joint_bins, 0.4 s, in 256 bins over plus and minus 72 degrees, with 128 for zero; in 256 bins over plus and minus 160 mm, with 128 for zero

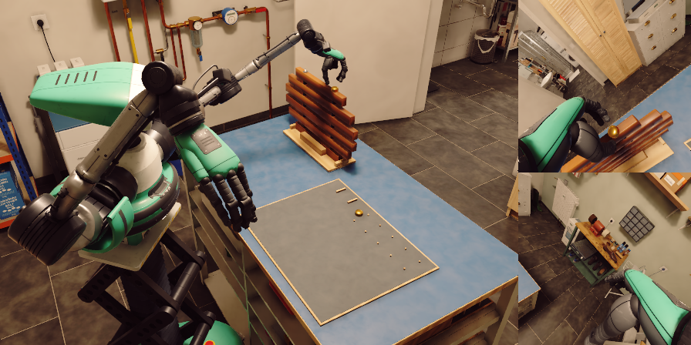R joints 151 50 -96 80 -92 113 -130, 431 -321 594, 0 0 -100, 88 -48 0, 96, tips 15 -12 123, 21 106 124, 4 106 125, -13 107 122, -28 104 102. L joints 70 81 -29 68 57 -87 18, 439 695 352, 1 1 -100, -74 -67 -1, 35, tips 15 -22 125, 24 -71 125, 6 -72 125, -10 -40 66, -21 -39 59. Torso joints 310. Base. Camera 691 -889 1096, -27 77 -58, 95 30 -5

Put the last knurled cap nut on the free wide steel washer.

128 128 128 127 128 128 128 255 128 128 128 128 128 128 128 128 128 128 128 128 128 128 128 113 146 124 157 144 132 154 92 128 128 128 128 128 128 128 128 128 128 128 128 128 128 128 128 128 128 128
